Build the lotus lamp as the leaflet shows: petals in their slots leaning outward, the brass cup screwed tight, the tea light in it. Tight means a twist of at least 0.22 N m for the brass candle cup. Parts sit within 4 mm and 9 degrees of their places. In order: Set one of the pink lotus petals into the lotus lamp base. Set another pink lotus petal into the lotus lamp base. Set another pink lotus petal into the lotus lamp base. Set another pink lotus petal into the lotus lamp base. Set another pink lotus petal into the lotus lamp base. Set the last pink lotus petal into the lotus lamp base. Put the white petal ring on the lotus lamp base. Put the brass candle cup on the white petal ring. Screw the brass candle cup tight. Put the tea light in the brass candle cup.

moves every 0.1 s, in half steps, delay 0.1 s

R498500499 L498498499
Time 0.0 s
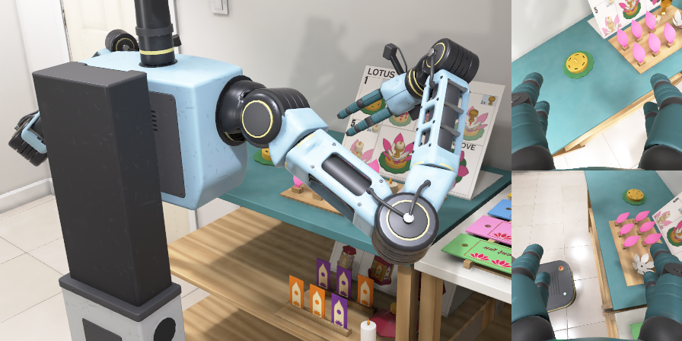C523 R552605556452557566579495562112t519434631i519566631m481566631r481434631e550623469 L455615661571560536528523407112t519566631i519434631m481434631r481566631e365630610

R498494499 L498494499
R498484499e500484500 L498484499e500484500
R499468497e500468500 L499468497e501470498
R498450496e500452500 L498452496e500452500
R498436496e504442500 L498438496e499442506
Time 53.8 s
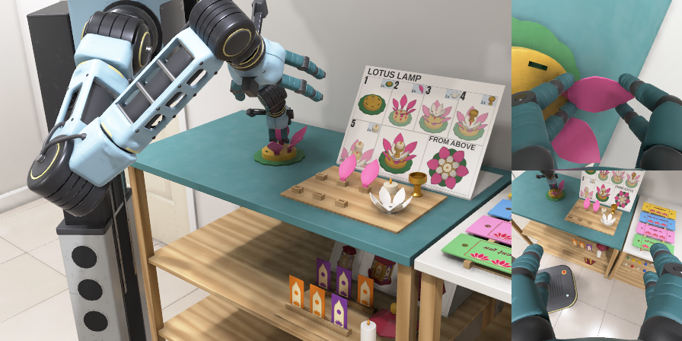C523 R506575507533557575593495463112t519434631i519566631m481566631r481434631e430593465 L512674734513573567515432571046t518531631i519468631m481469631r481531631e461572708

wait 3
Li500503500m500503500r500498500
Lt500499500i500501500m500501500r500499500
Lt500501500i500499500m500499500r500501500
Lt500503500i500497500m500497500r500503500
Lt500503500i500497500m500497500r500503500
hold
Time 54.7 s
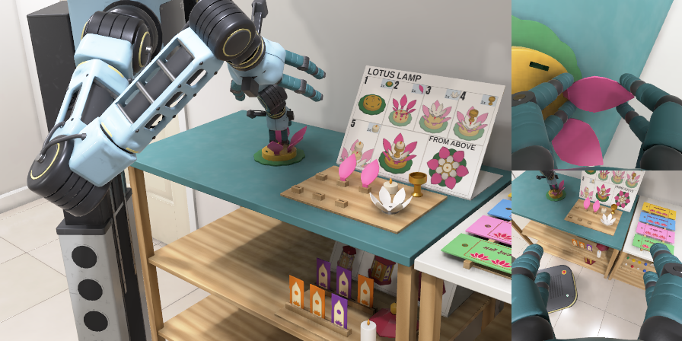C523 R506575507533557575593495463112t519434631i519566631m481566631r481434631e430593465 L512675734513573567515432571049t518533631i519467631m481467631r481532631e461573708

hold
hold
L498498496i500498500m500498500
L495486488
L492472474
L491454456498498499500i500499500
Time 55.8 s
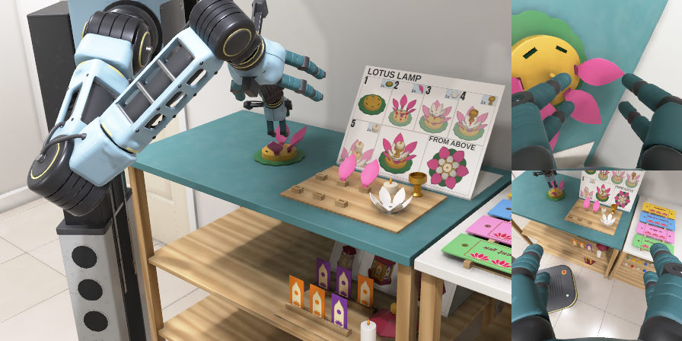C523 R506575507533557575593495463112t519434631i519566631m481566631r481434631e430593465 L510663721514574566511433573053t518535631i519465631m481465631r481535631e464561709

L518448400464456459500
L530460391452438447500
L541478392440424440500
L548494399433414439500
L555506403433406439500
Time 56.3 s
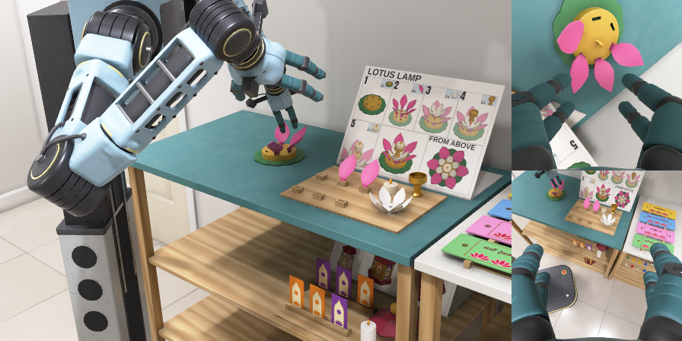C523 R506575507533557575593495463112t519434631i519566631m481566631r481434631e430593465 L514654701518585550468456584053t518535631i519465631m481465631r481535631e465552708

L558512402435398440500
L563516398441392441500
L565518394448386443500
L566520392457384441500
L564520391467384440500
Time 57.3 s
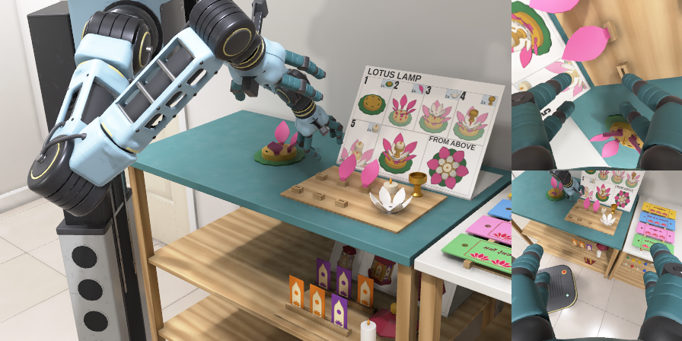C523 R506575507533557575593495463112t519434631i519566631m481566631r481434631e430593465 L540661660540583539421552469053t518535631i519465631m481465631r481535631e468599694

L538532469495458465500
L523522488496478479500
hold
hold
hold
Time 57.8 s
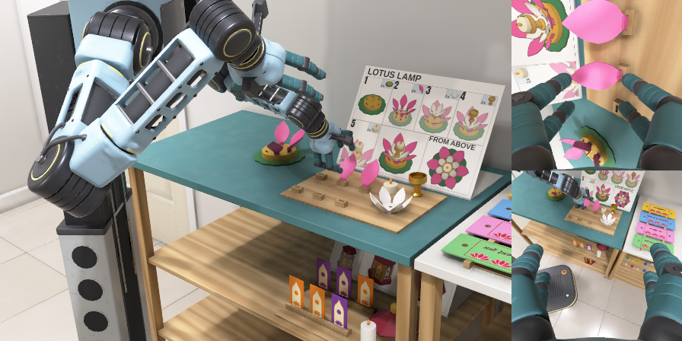C523 R506575507533557575593495463112t519434631i519566631m481566631r481434631e430593465 L547666653544575549448566445053t518535631i519465631m481465631r481535631e471611681

hold
hold
L503510506
L511520513
L518532522
L523540529
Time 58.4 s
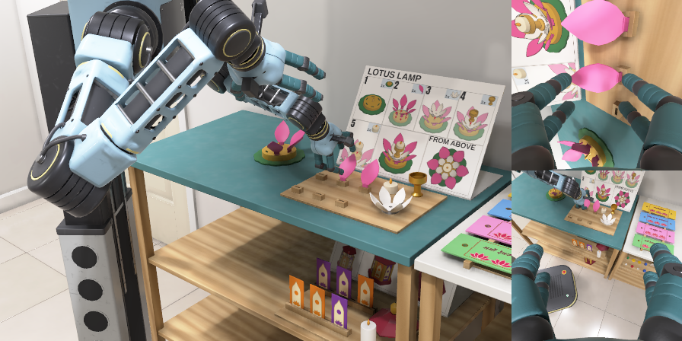C523 R506575507533557576593495463112t519434631i519566631m481566631r481434631e430593465 L548668654545575548449566445053t518535631i519465631m481465631r481535631e471611681

L521538528501498498500
L518532524
L512522516
L506514510
L501508505
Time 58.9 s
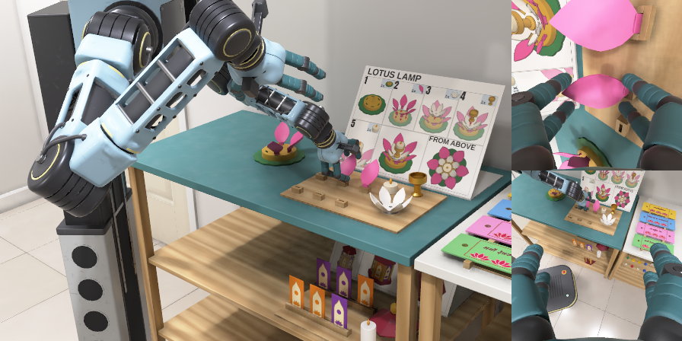C523 R506575507533557575593495463112t519434631i519566631m481566631r481434631e430593465 L553675659545575549450567445053t518535631i519465631m481465631r481535631e472612679

L500504504
hold
hold
hold
Lt500495500i500505500m500505500r500495500
hold
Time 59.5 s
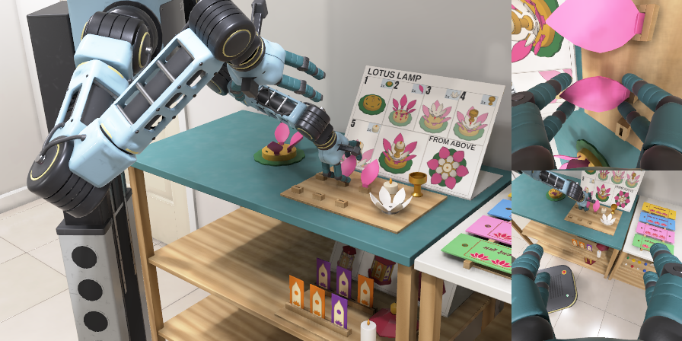C523 R506575507533557576593495463112t519434631i519566631m481566631r481434631e430593465 L553676659545575549450566445053t518535631i519465631m481465631r481534631e472612679

Lt500495500i500505500m500505500
Lt500498500i500503500m500502500r500498500
Lt500497499i500505499m500504499r500495499
hold
hold
Lr500495500
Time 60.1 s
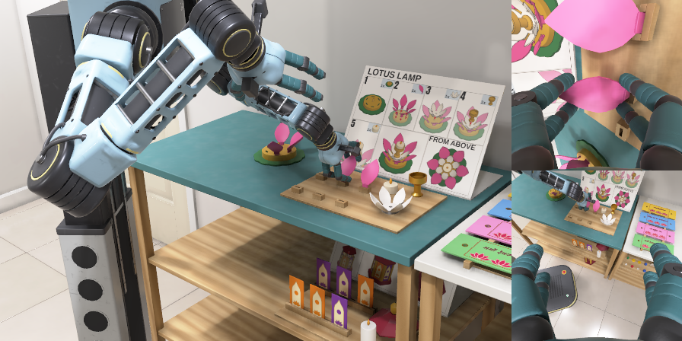C523 R506575507533557575593495463112t519434631i519566631m481566631r481434631e430593465 L553676659545575549450566445046t519531631i519469631m481469631r481531631e472612679

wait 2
L499482502
L496466502498500499500
L486448517492494498500
L469440538486488497500
L449444561477478496500e458448573
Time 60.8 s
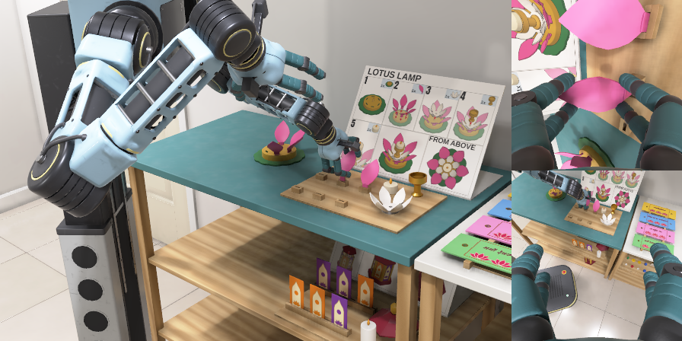C523 R506575507533557576593495464112t519434631i519566631m481566631r481434631e430593465 L552672660545575549450566444046t519531631i519469631m481469631r481531631e471611681

L430454582470468497500e444428586
L413464600464460495500e434402596
L405470610459454495500
L413474600463456497500
L426480585470460499500
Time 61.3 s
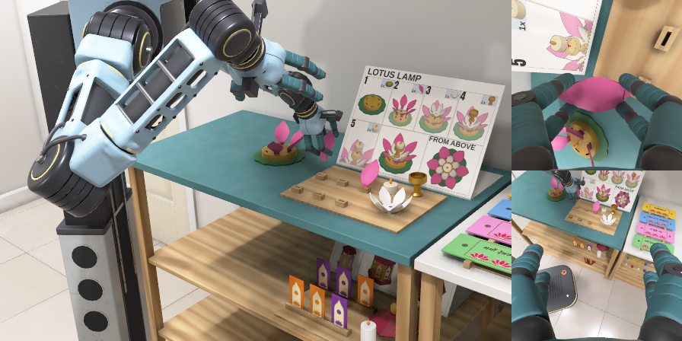C523 R506575507533557576593495464112t519434631i519566631m481566631r481434631e430593465 L538663677537584540467552421046t519531631i519469631m481469631r481531631e459595699

L438484568474464501500e481384542
L439488567476460505500e450440520
L428486586476448509500e398514490
L414486610479432516500e379566466
L404490625488420525500e407572461
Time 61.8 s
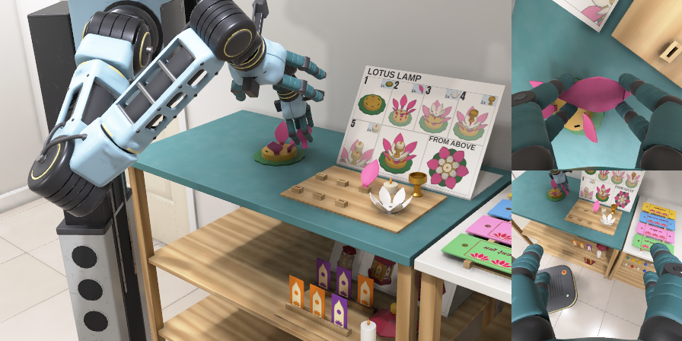C523 R506575507533557576593495464112t519434631i519566631m481566631r481434631e430593465 L525660692526591531492535407046t519531631i519469631m481469631r481531631e449577707

L405498618497414533500
L418506603510412538500
L433512589525416542500e563500511
L443516580535420543500e589494514
L449520577542426543500
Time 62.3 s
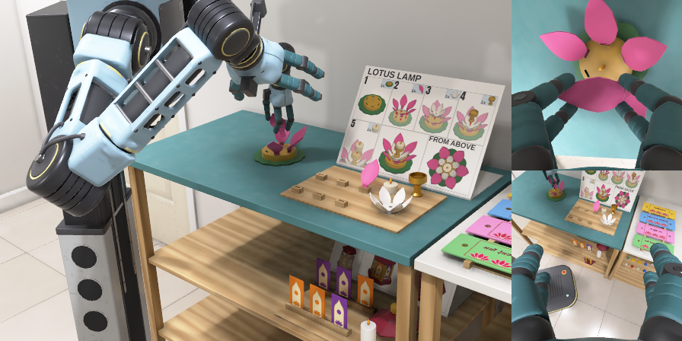C523 R506575507533557575593495463112t519434631i519566631m481566631r481434631e430593465 L507660715487593534538537415046t519531631i519469631m481469631r481531631e441587703

L454532573547434538500
L463540557542448531500
L476544535529468519500
L489538515516486509500
L495524504
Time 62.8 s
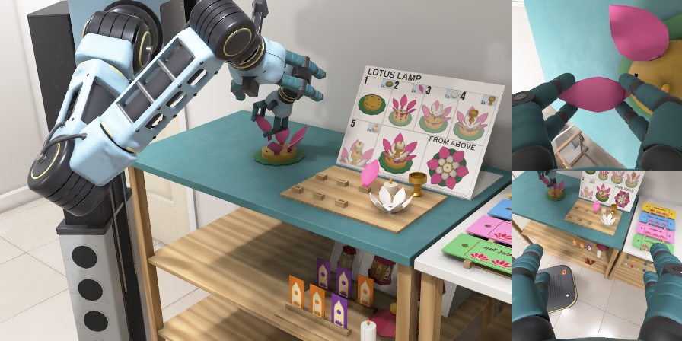C523 R506575508533557575593495463112t519434631i519566631m481566631r481434631e430593465 L498667728449575543555567449046t519531631i519469631m481469631r481531631e457593701

L497512501504500500500
L498504499
hold
hold
hold
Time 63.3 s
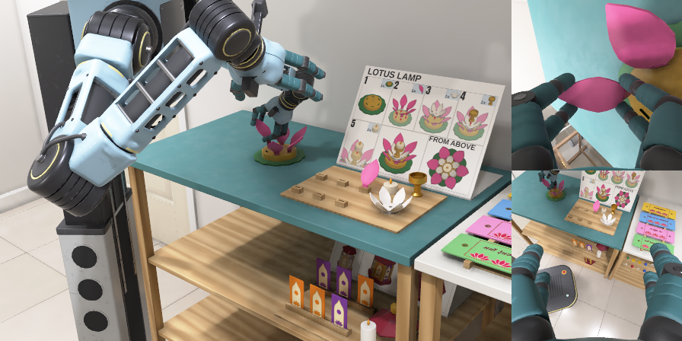C523 R506575507533557575593495463112t519434631i519566631m481566631r481434631e430593465 L498670729448572545555569453046t519531631i519469631m481469631r481531631e459595699

L498502499498500499500
L498508499496500500500
L498512499
L498514499
L499514502
L497514501
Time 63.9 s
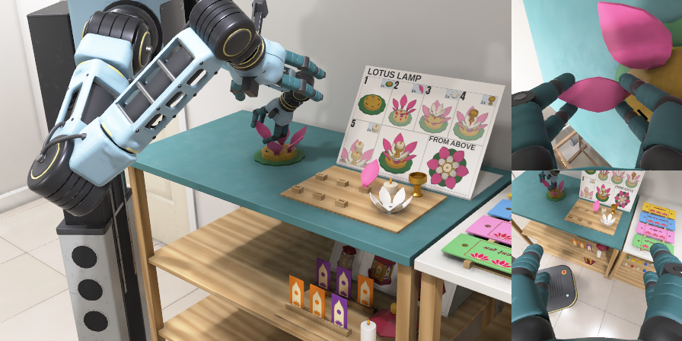C523 R506575507533557575593495463112t519434631i519566631m481566631r481434631e430593465 L498672729447573543555568451046t519531631i519469631m481469631r481531631e459596698

L498514499
L498514499
hold
hold
hold
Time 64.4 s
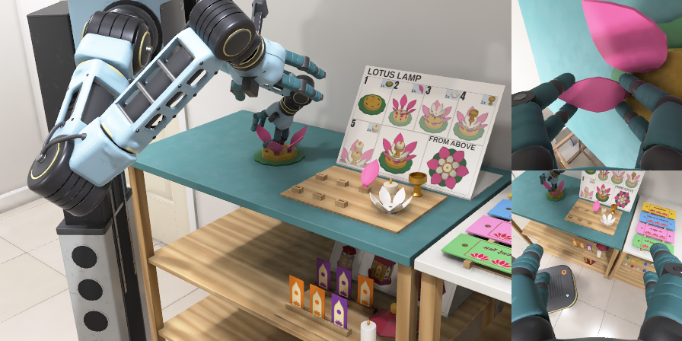C523 R506575507533557575593495463112t519434631i519566631m481566631r481434631e430593465 L498675729447573543555568451046t519531631i519469631m481469631r481531631e460598697

hold
Lt500499500i500502500m500502500r500498500
Lt500499500i500501500m500501500r500499500
Lt500502500i500498500m500498500r500502500
Lt500503500i500497500m500497500r500503500
Lt500503500
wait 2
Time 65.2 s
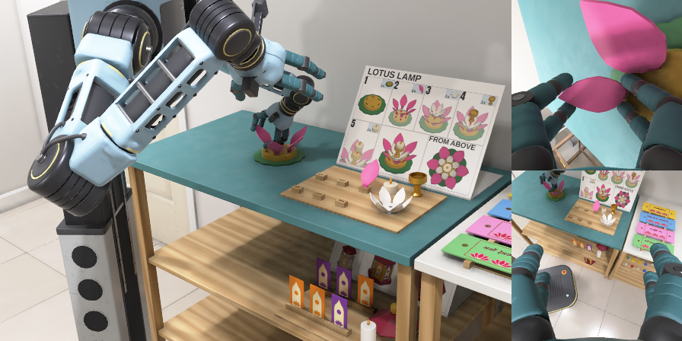C523 R506575507533557575593495463112t519434631i519566631m481566631r481434631e430593465 L498675729447573543555568451051t519534631i519466631m481467631r481533631e460598697

hold
L502494497
L510482490
L524464479r500501500
L538446466498500499500m500499500
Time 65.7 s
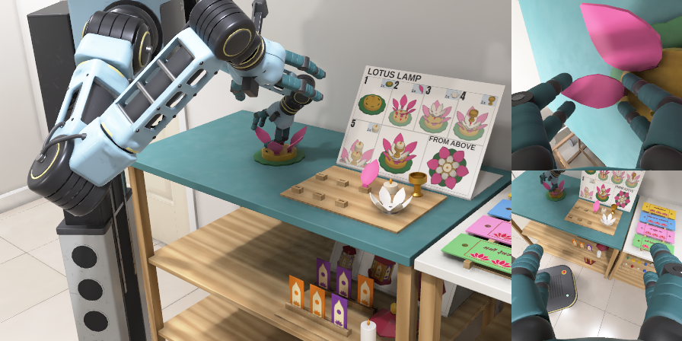C523 R506575507533557575593495463112t519434631i519566631m481566631r481434631e430593465 L499674728448573543555568451052t519535631i519466631m481466631r481534631e460598697

L547434458497502498500i500499500
L554430450493504496500
L556432442490508494500
L557438436485514489500
L560444426479522484500
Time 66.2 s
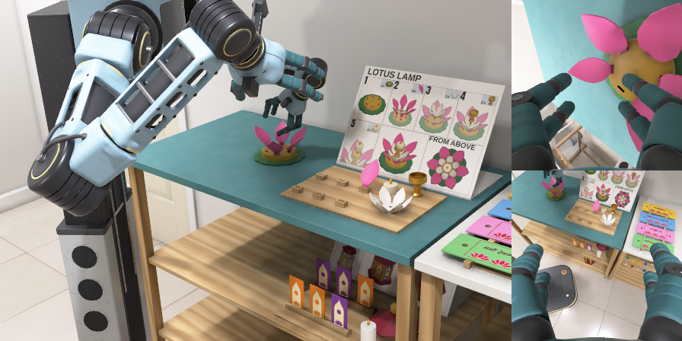C523 R506575507533557575593495463112t519434631i519566631m481566631r481434631e430593465 L509661718451576542555564447053t519535631i519465631m481465631r481534631e463596698

L567450411470534476500e502488508
L571462400463546468500
L569478392460556461500
L565494385461566455500
L564506380468574452500
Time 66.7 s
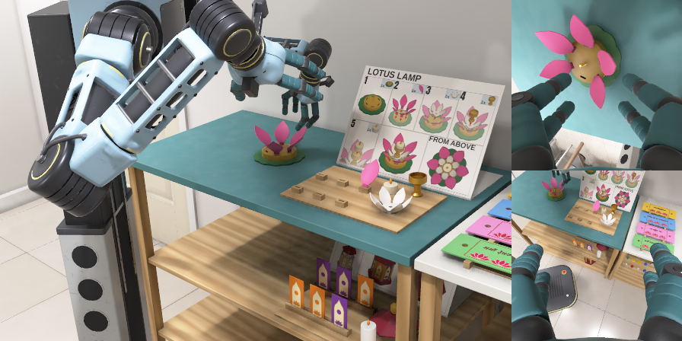C523 R506575507533557575593495464112t519434631i519566631m481566631r481434631e430593465 L524654699479592534546540421053t519535631i519465631m481465631r481535631e462594699

L565514374477582452500
L566518367491586456500
L570522360507588463500
L574522358525586473500
L576524355539582483500
